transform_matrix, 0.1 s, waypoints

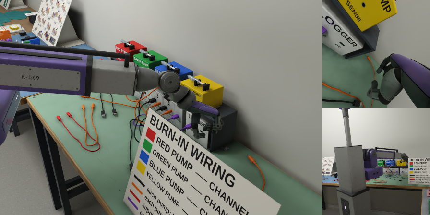R 750 -86 919, 8 -44 -89, 99 12 3, 7, tips 18 29 104, 18 67 106, 7 35 83, -8 31 77, -18 32 68. Base. Camera 443 -879 1530, 16 84 -51, 98 -19 -1
matrix: -0.092 0.993 0.076 0.750 0.889 0.116 -0.444 -0.086 -0.449 0.027 -0.893 0.919; gripper: 0.007; thumb: 0.018 0.029 0.104; index: 0.018 0.067 0.106; middle: 0.007 0.035 0.083; ring: -0.008 0.031 0.077; little: -0.018 0.032 0.068
base: 0.000 0.000 0.000

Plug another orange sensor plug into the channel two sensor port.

matrix: -0.188 0.975 0.115 0.811 0.828 0.220 -0.516 -0.088 -0.528 -0.002 -0.849 0.919; thumb: 0.018 0.028 0.104; index: 0.018 0.067 0.105; middle: 0.006 0.036 0.085; ring: -0.008 0.032 0.078; little: -0.018 0.032 0.070
